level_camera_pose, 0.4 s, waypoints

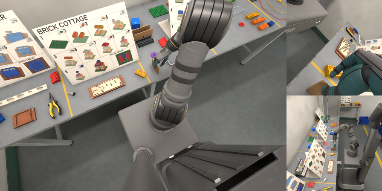R 85 578 399, -9 99 -4, -91 -10 -41, 12, tips 13 22 105, 13 57 106, 5 36 61. Base. Head -25 69. Camera 1452, 0 93 36, 100 0 0
R521644350491599496409490459012t500500500i500500500m500500500 B500500500 E500500

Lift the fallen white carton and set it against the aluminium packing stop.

R519636353499600500409499459012i500501500m500500501 E501500
